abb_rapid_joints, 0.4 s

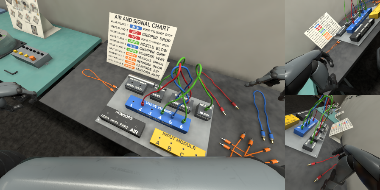R joints -16 59 43 111 97 -98 -45, 386 -503 188, 0 -1 -100, 64 77 0, 71, tips 17 -13 122, 29 105 124, 6 44 75, -13 40 67. L joints 95 145 -109 127 125 -55 -54, 336 471 158, 0 0 -100, -76 65 0, 10, tips 18 -28 108, 26 -65 109, 6 -44 75, -13 -40 67. Torso joints 623. Base. Head 0 57. Camera 120 0 564, 54 0 -84, 0 -100 0
T_ROB_R: MoveAbsJ [-15.5,58.5,43.3,111.1,97.4,-98.2,-45.2], vmax, fine, tool0;
T_ROB_R: g_MoveTo 71.0;
T_ROB_R: Set_thumb [17.1,-12.9,121.9];
T_ROB_R: Set_index [29.0,105.4,123.7];
T_ROB_R: Set_middle [5.6,43.7,75.1];
T_ROB_R: Set_ring [-13.1,40.1,67.0];
T_ROB_L: MoveAbsJ [95.4,144.7,-109.2,127.5,124.8,-54.8,-53.6], vmax, fine, tool0;
T_ROB_L: g_MoveTo 9.7;
T_ROB_L: Set_thumb [17.5,-28.2,107.7];
T_ROB_L: Set_index [25.6,-65.0,109.3];
T_ROB_L: Set_middle [5.6,-43.7,74.8];
T_ROB_L: Set_ring [-13.1,-40.2,66.5];
Set_torso [623.0];
Set_base [0.0,0.0,0.0];
Set_head [0.0,57.3];

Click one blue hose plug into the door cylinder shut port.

T_ROB_R: MoveAbsJ [-12.1,59.7,38.2,98.3,95.1,-97.6,-57.1], vmax, fine, tool0;
T_ROB_R: g_MoveTo 53.8;
T_ROB_R: Set_thumb [17.1,1.6,123.0];
T_ROB_R: Set_index [28.0,94.0,124.8];
T_ROB_R: Set_middle [5.6,43.9,75.3];
T_ROB_R: Set_ring [-12.9,39.9,67.1];
T_ROB_L: MoveAbsJ [95.4,144.6,-109.3,127.5,124.8,-54.8,-53.6], vmax, fine, tool0;
T_ROB_L: g_MoveTo 10.1;
T_ROB_L: Set_thumb [17.5,-28.3,107.7];
T_ROB_L: Set_middle [5.6,-44.2,74.4];
T_ROB_L: Set_ring [-13.4,-39.5,66.7];
